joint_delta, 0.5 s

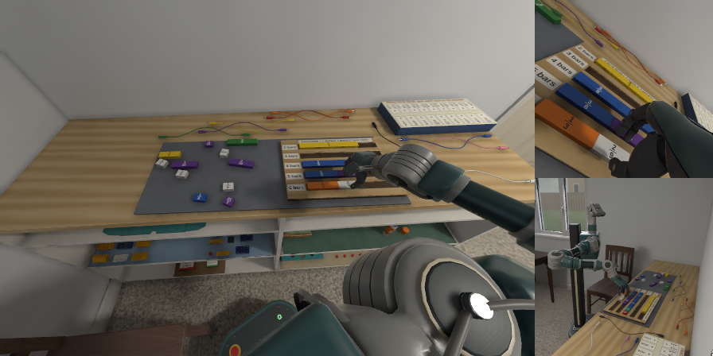R joints 99 128 -113 134 -135 53 -131, 292 -464 55, 5 -2 -100, 87 -49 5, 31, tips 15 23 124, 24 70 125, 6 70 125, -10 40 61, -22 40 55. Torso joints 608. Base. Head -32 52. Camera 113 -45 542, 52 -32 -79, -53 -85 0

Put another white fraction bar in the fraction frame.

R554371454519447595636502t500499500i500501500m500501500r500500504l500500503 B500500500
